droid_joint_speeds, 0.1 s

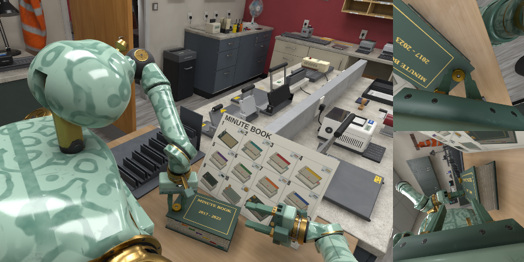R joints 85 32 -111 62 -31 97 -57, 475 -92 119, -42 89 -16, 8 -14 -99, 60. L joints 121 17 -130 125 -100 60 -39, 340 86 75, 0 0 -100, -87 49 0, 29. Torso joints 367. Base. Camera -22 -406 715, 55 66 -51, 79 -60 8

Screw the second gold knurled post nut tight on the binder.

[0.00, 0.00, 0.00, 0.00, 0.00, 0.00, 0.00, 0.46, 0.00, 0.00, 0.00, 0.00, 0.00, 0.00, 0.00, 1.00, 0.000, 0.000, 0.000, 0.00]
